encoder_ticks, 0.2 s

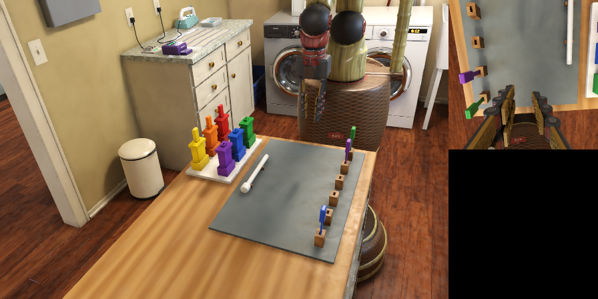R joints 7 -5 33 109 -1 43 -1, 468 -55 189, 0 -1 -100, -10 -100 1, 28. Torso joints 264. Base. Camera 1490 108 708, -77 -36 -53, -36 93 -10
2126,1987,2422,3283,2039,2542,2041,28,264,0,0,2048

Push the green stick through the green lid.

2043,1959,2431,3318,2049,2530,2116,28,264,0,0,2048
